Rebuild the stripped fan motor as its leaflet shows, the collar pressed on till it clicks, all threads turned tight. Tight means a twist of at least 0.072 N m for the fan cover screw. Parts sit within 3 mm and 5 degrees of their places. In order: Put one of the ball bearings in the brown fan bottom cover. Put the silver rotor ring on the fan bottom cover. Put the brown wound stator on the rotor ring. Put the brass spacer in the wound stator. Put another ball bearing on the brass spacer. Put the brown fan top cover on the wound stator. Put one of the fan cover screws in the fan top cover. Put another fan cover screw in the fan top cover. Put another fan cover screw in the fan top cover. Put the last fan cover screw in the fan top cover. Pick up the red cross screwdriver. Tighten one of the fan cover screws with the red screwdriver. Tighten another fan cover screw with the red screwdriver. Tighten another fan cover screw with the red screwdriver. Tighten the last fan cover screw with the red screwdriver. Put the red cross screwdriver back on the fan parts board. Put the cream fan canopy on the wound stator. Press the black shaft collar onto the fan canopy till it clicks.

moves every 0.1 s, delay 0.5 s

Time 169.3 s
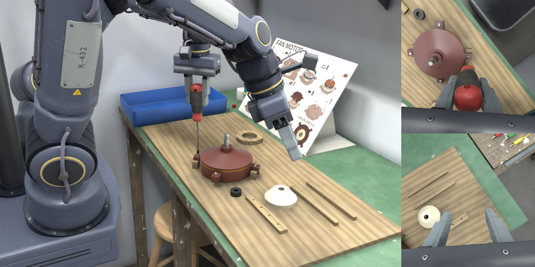C524 R541593428543590497491501400052e462503387 L495598508500600501413500549033e436534559

hold
L499499500
L499496500499497500500
L499495500499476500500
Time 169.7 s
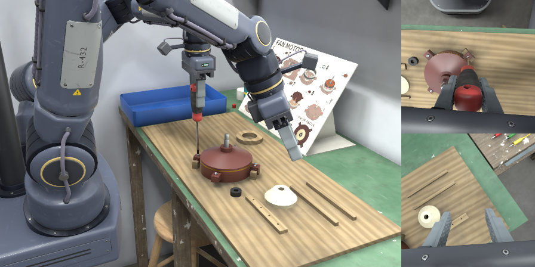C524 R541593428543590496491500400052e462503387 L495598508500600500468500595033e439541562

L499496500500453500500
L498498499500442500500
L499499499500440499500e493483492
L499499500500441499500
L499499500500441500500
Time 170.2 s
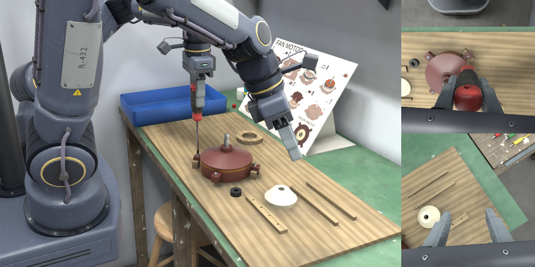C524 R541593428543590496491500400052e462503387 L495597508500600500467500595033e438541562

L499499500499440500500
L499499500499440499500
L499499500500440500500
L499499500500441500500
